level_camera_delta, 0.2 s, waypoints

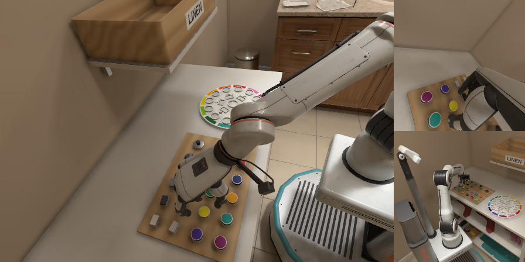R -50 578 259, 0 100 -1, -97 -1 -22, 42, tips 22 22 177, 22 110 178, 9 62 106, -14 57 94, -31 55 85. Camera 1438, -8 72 69, 99 11 0

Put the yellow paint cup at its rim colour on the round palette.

R501513500500500500490t500509500i500491500m500500500r500500500l501500500
